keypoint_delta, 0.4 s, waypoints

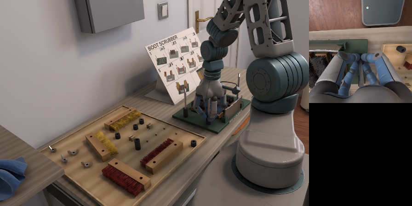R 169 526 849, -4 100 1, -100 -4 -6, 14, tips 0 -15 157, 16 0 158, 0 18 157, -17 0 157. Base. Camera 584, -4 47 88, 100 8 0

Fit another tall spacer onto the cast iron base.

R500504500486500499514501501t500507496i487502493m500484492r512502494
